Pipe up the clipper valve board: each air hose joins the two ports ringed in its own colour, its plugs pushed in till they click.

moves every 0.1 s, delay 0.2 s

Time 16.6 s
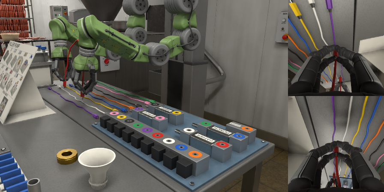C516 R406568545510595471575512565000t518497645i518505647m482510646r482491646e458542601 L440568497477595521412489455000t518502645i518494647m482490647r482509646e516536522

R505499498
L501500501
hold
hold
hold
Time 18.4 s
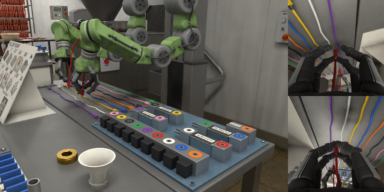C516 R409569543514593465575513565000t518489646i518505645m482510646r482491646e459544602 L439569500474593527411488456023t518520646i518481647m482490647r482509646e517537522

Ri500511502
Rt500499500
hold
hold
hold
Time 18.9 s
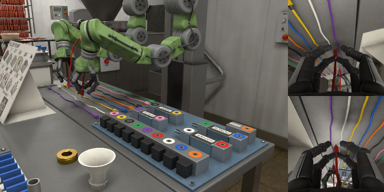C516 R409569543514593465575513565022t518481647i518519647m482510646r482491646e459544602 L439569500474593527411488456023t518520646i518481647m482490647r482509646e517537522

R501498501e500497500 L501497501e499502499
R501493501e500492500 L501492501e499497499
R501485501e499487500 L501485500e499490499
R501480500e498484499 L501481500e498485499
R501480500e498484499 L501481501e498484499
R501484500e499485499 L501484501e499485499
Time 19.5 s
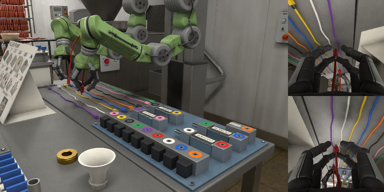C516 R409562543514593465575513565022t518481647i518519647m482510646r482491646e459539602 L440562500474593527411487456023t518520646i518481647m482490647r482509646e517534521

R501485501e499485500 L501485501e499485499
R501484501e499485500 L500484500e499485499
R501484501e499485500 L500484500e499485499
R501485501e499486500 L501485500e500485500
R501486501e499486500 L502486501e501485500
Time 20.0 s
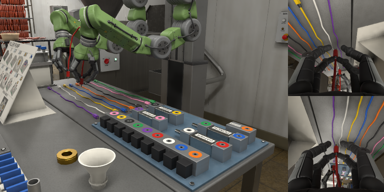C516 R409555543514593465575513565022t518481647i518519647m482510646r482491646e459531602 L439555500474593527411487456023t518520646i518481647m482490647r482509646e516526521

R501484500e499485499 L501484501e500485500
R501485500e500484500 L501484501e500486500
R501484501e499484500 L501484500e499485499
R501484501e499485500 L501485500e499485499
R501484501e499486499 L501485501e500485500
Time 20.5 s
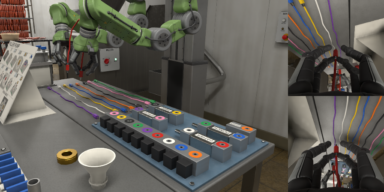C516 R409547543514593465575513565022t518481647i518519647m482510646r482491646e459523602 L440547500474593527411488456023t518520646i518481647m482490647r482509646e516518521

R501485500e499486499 L501485501e500485500
R501485500e499485499 L501484501e500485500
R501484501e499484500 L501484500e499485500
R501487501e500486501 L501487500e500487500
Re500492501 Le501491500
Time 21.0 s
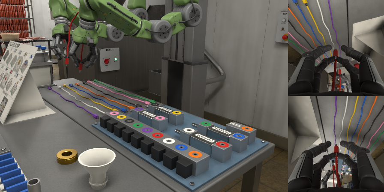C516 R409540543514593465575513565022t518481647i518519647m482510646r482491646e459515602 L439540500474593527411487456023t518520646i518481647m482490647r482509646e517510521

hold
hold
hold
hold
B500501501
B501506507
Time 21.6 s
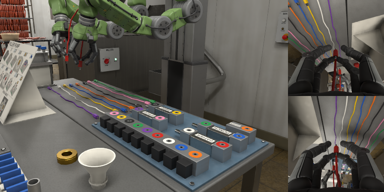C516 R409538543514593465575513565022t518481647i518519647m482510646r482491646e459513602 L439538499474593527411488456023t518520646i518481647m482490647r482509646e517508521

L501499501 B502515519
B504526533
L503500495501500501500 B505537546
B505546557
B505554566
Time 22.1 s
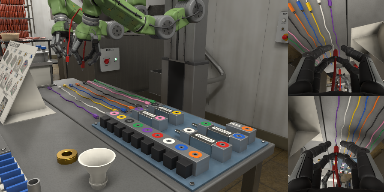C516 R415538530517592466570513570022t518481647i518519647m482510646r482491646e463513587 L448538488473593524414487451023t518520646i518481647m482490647r482509646e527508511

L504499499 B506558572
B506562577
B505563579
B505563579
B505560575
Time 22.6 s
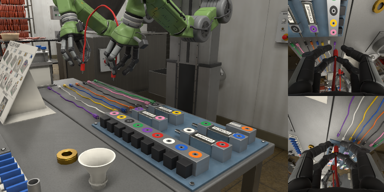C516 R454539470525593473548513587022t518481647i518519647m482510646r482491646e482513543 L497538439466593516431487428023t518520646i518481647m482490647r482509646e563508487

B505557571
B505550563
B505543554
B504533542
B503523530
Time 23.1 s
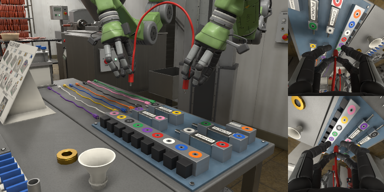C516 R501538430531593480525513596022t518481647i518519647m482510646r482491646e508513508 L550539411462592508451487414023t518520646i518481647m482490647r482509646e601508473

B502512516
hold
hold
hold
hold
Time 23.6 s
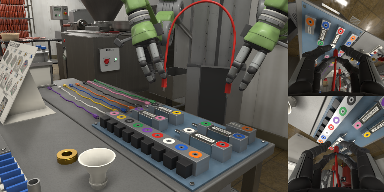C516 R511538423532593481520513597022t518481647i518519647m482510646r482491646e516513501 L562538407462592505456487411023t518520646i518481647m482490647r482509646e610508471

hold
hold
hold
hold
hold
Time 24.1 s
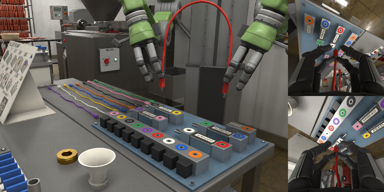C516 R512538423532593481520513597022t518481647i518519647m482510646r482491646e516513501 L562538407462592505456487411023t518520646i518481647m482490647r482509646e610508471

hold
hold
hold
hold
R499499495500498500500 L500499496500501500500
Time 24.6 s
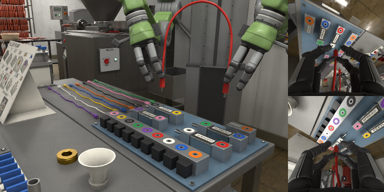C516 R511538423532593481520513597022t518481647i518519647m482510646r482491646e516513501 L562538407462593505456487411023t518520646i518481647m482490647r482509646e610508471

R497499488500495501500 L497499490499503500500
R494499480499493501500 L494500483499505500500
R492500476499491502500 L493501479499506500500
R492503477500492501500 L494504480500505499500
R495509483501494501500 L496509485500504498500
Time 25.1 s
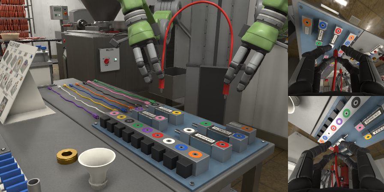C516 R509538416533593484510513599022t518481647i518519647m482510646r482491646e513510493 L560539400463593507450487414023t518520646i518481647m482490647r482509646e608506464

R498519492503497500500 L498519492502502497500
R499529498505499500500 L500528498505501496500
R500537501506500499500 L501536501506500496500
R500540501506500499500 L500539501505500496500
R500536501 L500536500503500497500
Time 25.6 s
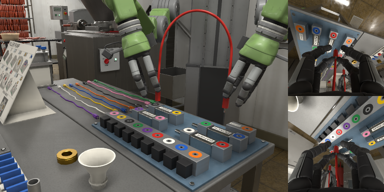C516 R508548411533594492504507600022t518481647i518519647m482510646r482491646e511509486 L559548396468594514446494416023t518520646i518481647m482490647r482509646e605506458

R500528501502500500500 L500527500
R500518501 L501518501
R501510502 L501510502
L502504502
R501501502
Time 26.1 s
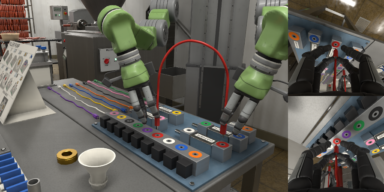C516 R507564411535594498504501600022t518481647i518519647m482510646r482491646e511512486 L558564396471594518446500416023t518520646i518481647m482490647r482509646e604509457

hold
hold
hold
L500499501
hold
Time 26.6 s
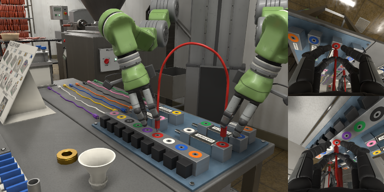C516 R508565411534594497504502600022t518481647i518519647m482510646r482491646e511512486 L559564396471594518446499416023t518520646i518481647m482490647r482509646e604510457

L499499502
hold
L500499501
R500499501
hold
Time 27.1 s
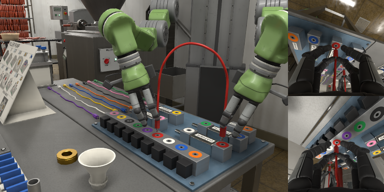C516 R508565411534594497504502600022t518481647i518519647m482510646r482491646e511512486 L558564396471594518446499416023t518520646i518481647m482490647r482509646e604510457

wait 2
R501501502 L501501501
R501503502 L501502500
R502504503 L501503500
R501504502 L501503500
R501504502 L501505501
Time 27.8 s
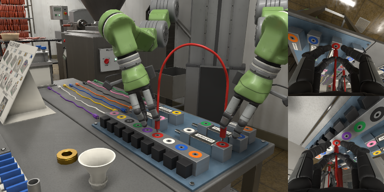C516 R508566411534594497504501600022t518481647i518519647m482510646r482491646e512513486 L559565395471594518446499416023t518520646i518481647m482490647r482509646e604510457

R501505502 L501505501
R501505502 L501505501
R501505501 L501504501
R500503501 L500503501
L500503501
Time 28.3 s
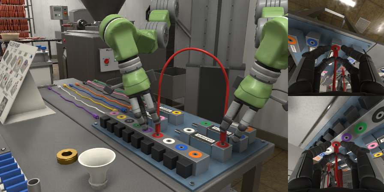C516 R508568411535594497504502600022t518481647i518519647m482510646r482491646e512514487 L559568395471594518446499416023t518520646i518481647m482490647r482509646e604510457

hold
hold
hold
hold
hold
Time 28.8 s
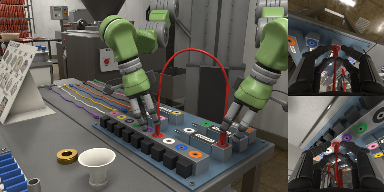C516 R508568412535594497504502600022t518481647i518519647m482510646r482491646e512514486 L559568395471594518446499416023t518520646i518481647m482490647r482509646e604510457

hold
R500503501
L501504501
R501504502 L501507502
L501510502
L501514503
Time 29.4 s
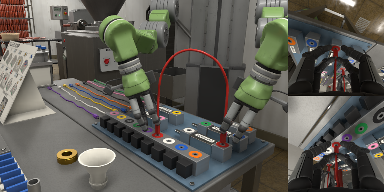C516 R508569412535594497504502600022t518481647i518519647m482510646r482491646e512514486 L559569395471594517446499416023t518520646i518481647m482490647r482509646e604511456

L501515502
R500504501 L502517503
L502518503
hold
R500505501
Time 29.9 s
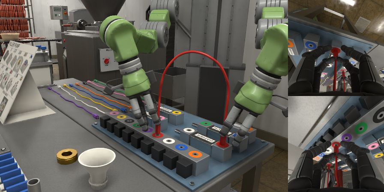C516 R508569412535594496504502600022t518481647i518519647m482510646r482491646e511514486 L559571395469594518446498416023t518520646i518481647m482490647r482509646e605511456

R500508501 L501511503
R501512502 L501507502
R501515502 L500503502
R501517503 L500499501
R500518504 L499497501
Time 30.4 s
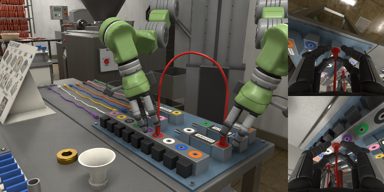C516 R508570411535593496504503600022t518481647i518519647m482510646r482491646e511514486 L559571395470594518446499416023t518520646i518481647m482490647r482509646e605511456

R501517504
L500497500
R501513504
R501509503
R501504502
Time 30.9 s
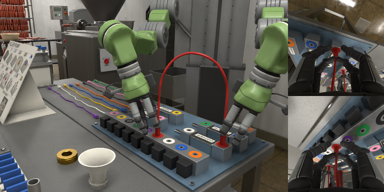C516 R508571411536593496504502600022t518481647i518519647m482510646r482491646e511514486 L559570396471594517446499416023t518520646i518481647m482490646r482508646e604511457

R501500502
R501497502
R501497501
R501497501499500501500
hold
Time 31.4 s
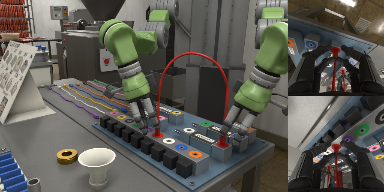C516 R508571411535594497504501600022t518481647i518519647m482510646r482491646e512514487 L559570395471594518446500416023t518520646i518481647m482490646r482508646e604511457

hold
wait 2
Rt500502500i500498500m500459470r500541470 Lt500497500i500502500m500543467r500459468
Rm500500498r500500498 Lm500504496r500499497
R500498501m500511500r500488500 L500499501m500489500r500513500
R500499501m500512500r500487500 L500500502m500488499r500514500
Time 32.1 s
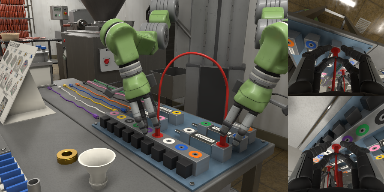C516 R508571411534594497504502600019t518482647i518518647m482511646r482490646e512514487 L559570395472594518446499416019t518517646i518482647m482490646r482509646e604511457

Rm500511501r500488501 Lm500488500r500513501
R499498502m500502501r500498501 L502498501m500497501r500503501
R498492502m500497501r500503501 L503492499m500502501r500497501
R497483502m500496500r500504500 L504482499m500504501
R495473502499500500500 L504473499499500501500
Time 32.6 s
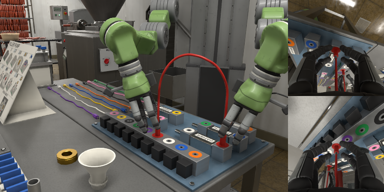C516 R508568412534594497504502600018t518483647i518517647m482519647r482481647e512514487 L559568395471594517446499416018t518517646i518483647m482480647r482520647e605511457

R495462502496500501500 L504462499497500502500m500502500
R496454503494500501500 L503454501495500504500
R498447503491500501500 L502448502493500506500
R499443502489500501500 L501445502491500507500
R500442502488500502500 L501443502490500507500
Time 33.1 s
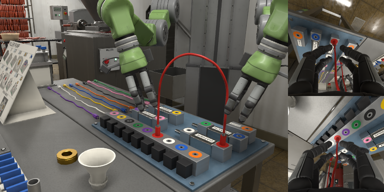C516 R505549412533594488505511599018t518483647i518517647m482518647r482483647e511511489 L561548394466593510447490416018t518517646i518483647m482483647r482518647e607507459

R500443502488500502500 L500444502490500507500
R500448501489500502500 L500449502491500507500
R500454501490499501500 L500455501492500506500
R500466501493499501500 L500467501494500504500
R500479501496500500500 L500479501497500503500
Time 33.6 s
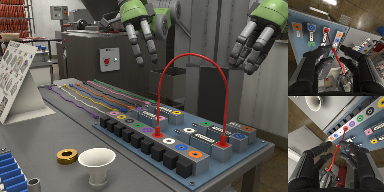C516 R505519412530590467503533594018t518483647i518517647m482518647r482483647e511506492 L560519394454589493450467420018t518517646i518483647m482483647r482518647e609503462

R501490501498500500500 L500490501
hold
hold
R500500501 L500499501499500500500
hold
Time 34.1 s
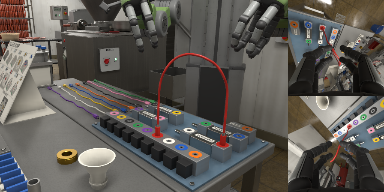C516 R505515411529589465503536593018t518483647i518517647m482518647r482483647e511504492 L560515394453588491450465420018t518517646i518483647m482483647r482518647e609501462

hold
B500499499
B499494495
B496486487
B493476478
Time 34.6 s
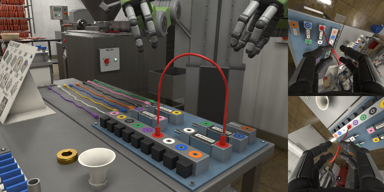C516 R504515412529589465504536593018t518483647i518517647m482518647r482483647e510504492 L559515394452588491450465421018t518517646i518483647m482483647r482518647e608502463

B490467469
B487458461
B485451453
B483445448
L501499502500500500500 B481441444
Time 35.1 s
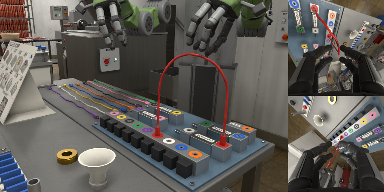C516 R471515438524589461517536592018t518483647i518517647m482518647r482483647e490504513 L523515413452588498439465429018t518517646i518483647m482483647r482518647e585502472

B480438442
B480438440
B480439441
B480441443
B482444447
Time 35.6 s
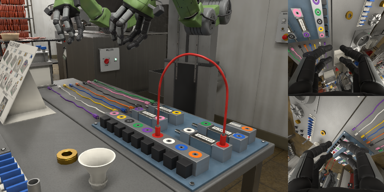C516 R431515480516589457534536587018t518483647i518517647m482518647r482483647e463504554 L478515446452588507427465441018t518517646i518483647m482483647r482518647e547502494

B485450453
B487457459
B489465467
B492474475
B496485485
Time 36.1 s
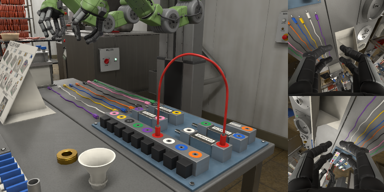C516 R404515523509589455548536580018t518483647i518517647m482518647r482483647e448504590 L444515482454588514418465454018t518517646i518483647m482483647r482518647e521501517

B499494494
hold
hold
hold
hold
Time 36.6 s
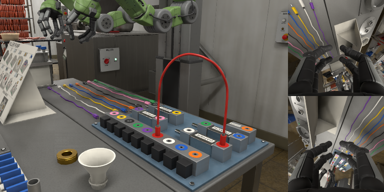C516 R401515529508589455550536579018t518483647i518517647m482518647r482483647e446504596 L440515486454588516417465456018t518517646i518483647m482483647r482518647e517502521

hold
R500502508502501502500 L503501504498499498500
R500506511505502504500 L506506503497498496500
R501512517510504508500 L512513502495497494500
R502516524515506511500 L517518503493496491500
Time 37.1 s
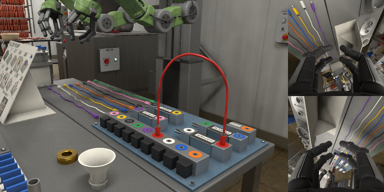C516 R401516532505590458550535580018t518483647i518517647m482518647r482483647e448504597 L441516487457589513417466456018t518517646i518483647m482483647r482518647e517502522

R503520531518508514500 L522522505491495488500
R502523536520509516500 L524524506490494487500
R501525538521509517500 L523526507489494486500
R501526537522509516500 L522526507489494486500
R501527535522509516500 L522526506489494486500
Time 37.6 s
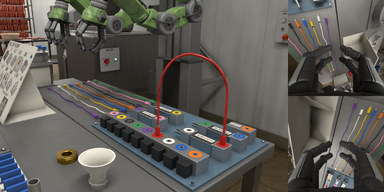C516 R400529550475596492554521581018t518483647i518517647m482518647r482483647e460508602 L453530489478597494415477452018t518517646i518483647m482483647r482518647e523505531

R500527534522509517500 L522527506489493486500
R501528534522509517500 L522527506489493486500
R501528535522509517500 L522527506490494486500
R502529535521509516500 L522528507490494486500
R502529534521509516500 L522528507489494486500
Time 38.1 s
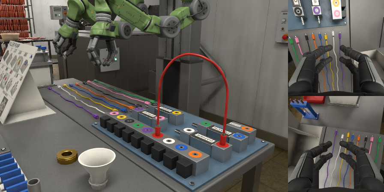C516 R399541567452583529562509578018t518483647i518517647m482518647r482483647e471515608 L464543491501597476417488446018t518517646i518483647m482483647r482518647e528508539

R501529534521509516500 L521527507489494486500
R501530533521509516500 L521527507490494486500
R501528530519508515500 L519525506491494487500
R501524526517507513500 L517523505491495489500
R501517520512505510500 L512516504494496492500
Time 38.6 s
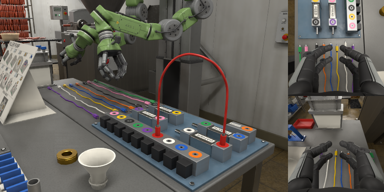C516 R399556585440550563573501569018t518483647i518517647m482518647r482483647e475522612 L476557494528587460421498439018t518517646i518483647m482483647r482518647e531512542

R501511513508503506500 L509510503496497495500
R501505507504501503500 L505505502
Re497485495
Re497486496
Re497485495
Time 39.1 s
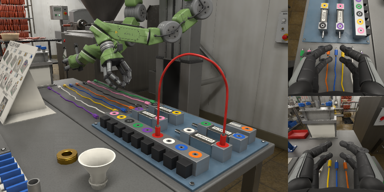C516 R399561591439534571576500565018t518483647i518517647m482518647r482483647e475524612 L479562495537582456424500435018t518517646i518483647m482483647r482518647e531513543

hold
Re498489496
Re498489496
Re498489496
Re498489496
Re498489496
R501500501 L501500500
R501500500500501500500 L502500499
R501500500
hold
